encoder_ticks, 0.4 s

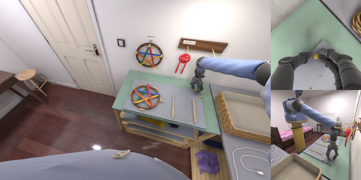R joints 83 27 -120 57 -63 -5 -96, 958 -415 42, 9 -29 -95, -76 -64 12, 22, tips 0 -23 177, 15 21 178, -15 22 178. Torso joints 876. Base. Camera 133 14 886, 60 17 -78, 27 -96 -1
2996,2351,679,2698,1328,1992,959,22,0,-23,177,15,21,178,-15,22,178,876,0,0,2048

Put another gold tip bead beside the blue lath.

2996,2351,679,2697,1328,1992,959,10,0,-16,176,15,16,178,-15,15,178,876,0,0,2048
